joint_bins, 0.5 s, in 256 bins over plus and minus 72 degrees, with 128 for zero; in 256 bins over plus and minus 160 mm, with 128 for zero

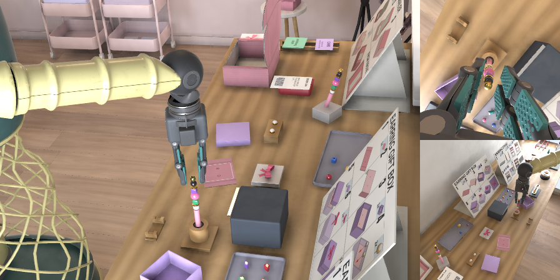R joints 118 51 57 101 105 77 -62, 756 -313 183, -1 -1 -100, 97 26 -1, 26. Torso joints 604. Camera 1055 -1343 945, -20 82 -54, 98 19 -8

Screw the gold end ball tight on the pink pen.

126 131 132 130 125 130 54 58 128
